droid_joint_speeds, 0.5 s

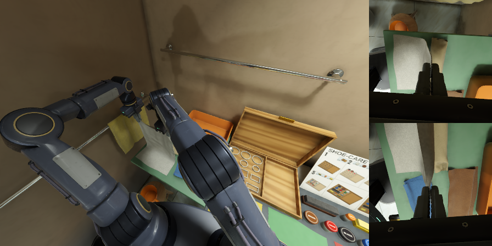R joints -69 62 -38 57 15 80 -36, 423 204 251, 8 -2 -100, 97 -23 9, 3. L joints 56 27 56 81 -42 79 -103, 477 408 251, 8 -3 -100, 96 -26 9, 2. Torso joints 580. Base. Head 15 45. Camera 51 24 736, 68 18 -71, 26 -97 0

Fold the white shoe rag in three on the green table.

[-0.09, 0.00, 0.10, 0.33, 0.08, -0.24, 0.06, 0.97, 0.17, -0.04, -0.07, 0.31, -0.01, -0.18, 0.01, 0.98, 0.000, 0.000, 0.000, 0.000, 0.00, 0.00]
